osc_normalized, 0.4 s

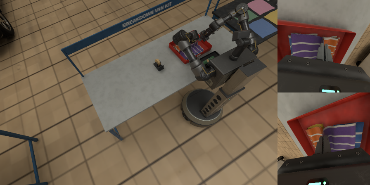R 543 -131 107, 40 0 -91, -91 -1 -40, 2. L 539 115 107, 40 1 -92, 92 2 40, 2. Base. Camera -349 995 1407, 44 -13 -89, -45 -89 -9

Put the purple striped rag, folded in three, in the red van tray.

[-0.132, -0.008, -0.121, 0.004, -0.093, -0.001, 0.91, -0.131, -0.006, -0.120, 0.003, -0.094, -0.001, 0.92, 0.000, 0.000, 0.000]
